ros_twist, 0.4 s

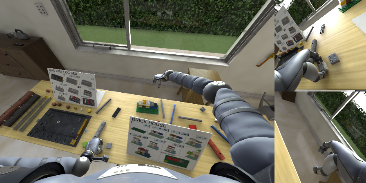R 719 -173 119, 0 1 -100, 94 34 0, 54, tips 15 12 124, 24 81 125, 7 81 125, -10 40 66, -21 39 60. L 236 251 21, -1 0 -100, -99 -12 1, 29, tips 15 -24 125, 24 -68 126, 6 -68 125, -10 -40 66, -21 -39 59. Base. Head 0 52. Camera 126 0 766, 62 0 -78, 0 -100 0

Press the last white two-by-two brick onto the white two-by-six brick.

right_twist: {linear: {x: 0.000, y: 0.000, z: 0.000}, angular: {x: 0.00, y: 0.00, z: 0.00}}
right_gripper: {position: 0.054}
right_thumb: {thumb_x: 0.000, thumb_y: 0.000, thumb_z: 0.000}
right_index: {index_x: 0.000, index_y: 0.000, index_z: 0.000}
right_middle: {middle_x: 0.000, middle_y: 0.000, middle_z: 0.000}
right_ring: {ring_x: 0.000, ring_y: 0.000, ring_z: 0.000}
right_little: {little_x: 0.000, little_y: 0.000, little_z: 0.000}
left_twist: {linear: {x: 0.000, y: 0.000, z: 0.000}, angular: {x: 0.00, y: 0.00, z: 0.00}}
left_gripper: {position: 0.010}
left_thumb: {thumb_x: 0.013, thumb_y: -0.093, thumb_z: -0.046}
left_index: {index_x: -0.006, index_y: 0.048, index_z: -0.019}
left_middle: {middle_x: -0.002, middle_y: 0.049, middle_z: -0.021}
left_ring: {ring_x: 0.000, ring_y: 0.000, ring_z: -0.012}
left_little: {little_x: 0.001, little_y: 0.000, little_z: -0.006}
cmd_vel: {linear: {x: 0.000, y: 0.000}, angular: {z: 0.000}}
head: {pan: 0.00, tilt: 0.00}
